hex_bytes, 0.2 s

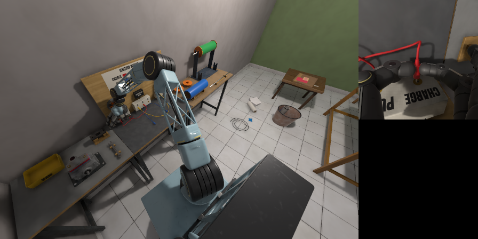R -500 779 663, -24 96 -16, -68 -28 -68, 4, tips 0 -16 158, 30 94 177, 0 11 160, -30 93 177. Base. Camera 829, 0 75 66, 100 0 0

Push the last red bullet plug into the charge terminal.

7BC80A80D800800800FFF800800800800800800800800800800800800800800800
